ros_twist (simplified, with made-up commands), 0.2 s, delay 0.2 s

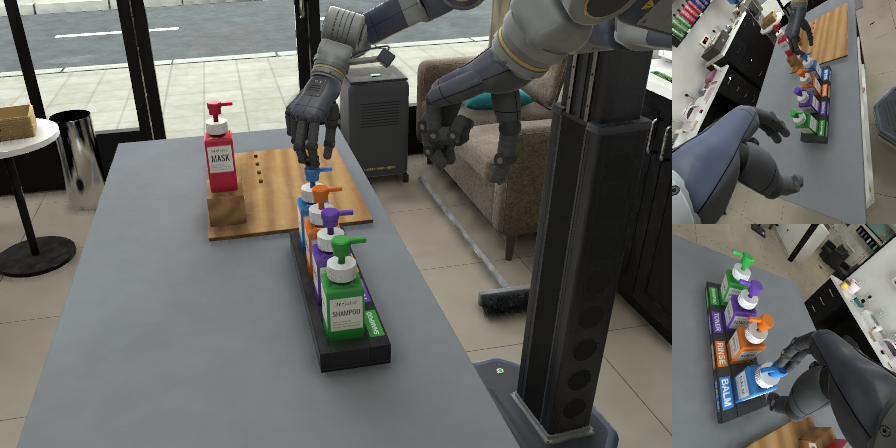R 444 -7 199, 4 4 -100, 70 71 6, 36, tips 15 19 124, 23 71 123, 6 70 123, -10 41 66, -22 40 59. L 377 446 353, 1 0 -100, -49 87 0, 54, tips 16 -12 125, 24 -82 126, 6 -81 125, -10 -40 66, -22 -39 60. Base. Camera 683 1043 627, -22 -86 -46, -96 26 -3

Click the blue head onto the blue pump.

right_twist: {linear: {x: 0.002, y: 0.003, z: 0.012}, angular: {x: 0.00, y: 0.00, z: 0.00}}
right_gripper: {position: 0.051}
right_thumb: {thumb_x: 0.000, thumb_y: -0.019, thumb_z: 0.005}
right_index: {index_x: 0.000, index_y: 0.030, index_z: 0.003}
right_middle: {middle_x: 0.000, middle_y: 0.034, middle_z: 0.004}
right_ring: {ring_x: 0.000, ring_y: 0.000, ring_z: 0.000}
right_little: {little_x: 0.000, little_y: 0.000, little_z: 0.000}
left_twist: {linear: {x: 0.000, y: 0.000, z: 0.000}, angular: {x: 0.00, y: 0.00, z: 0.00}}
left_gripper: {position: 0.054}
left_thumb: {thumb_x: 0.000, thumb_y: 0.000, thumb_z: 0.000}
left_index: {index_x: 0.000, index_y: 0.000, index_z: 0.000}
left_middle: {middle_x: 0.000, middle_y: 0.000, middle_z: 0.000}
left_ring: {ring_x: 0.000, ring_y: 0.000, ring_z: 0.000}
left_little: {little_x: 0.000, little_y: 0.000, little_z: 0.000}
cmd_vel: {linear: {x: 0.000, y: 0.000}, angular: {z: 0.00}}
